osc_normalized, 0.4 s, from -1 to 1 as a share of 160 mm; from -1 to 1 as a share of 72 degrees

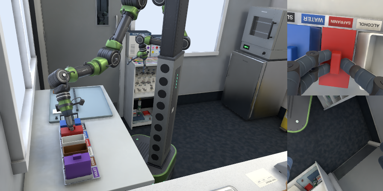R 224 -174 128, 35 18 -92, 87 31 39, 126, tips 0 -75 146, 12 74 147, -12 74 147. L 104 792 120, -5 -16 -99, -71 70 -7, 12, tips 0 15 145, 12 -13 147, -12 -13 147. Base. Camera -552 1527 746, 34 -84 -43, -91 -40 7

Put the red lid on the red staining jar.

[0.000, 0.000, 0.000, 0.000, 0.000, 0.000, -1.00, 0.000, 0.000, 0.000, 0.000, 0.000, 0.000, 0.000, 0.000, 0.000, 0.182, -0.150, 0.201, 0.000, 0.000, 0.000, 0.63, 0.000, 0.030, 0.001, 0.000, -0.041, 0.001, 0.000, -0.041, 0.001, 0.000, 0.000, 0.000]
